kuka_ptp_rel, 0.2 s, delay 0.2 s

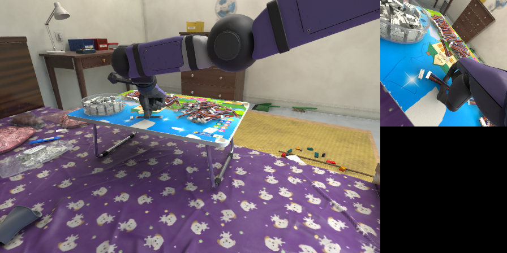R joints 1 60 29 71 -56 0, 656 -181 219, -3 6 -100, 30 -95 -6, 0, tips 17 36 104, 19 58 104, 7 33 70, -8 29 64, -17 31 56. Torso joints 43. Base. Camera 244 413 494, 37 -84 -40, -92 -40 -1

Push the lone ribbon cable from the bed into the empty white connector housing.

PTP_REL {A1 0.09, A2 0.17, A3 -0.19, A4 -0.12, A5 0.01, A6 0.03}
GRIP(0.4)
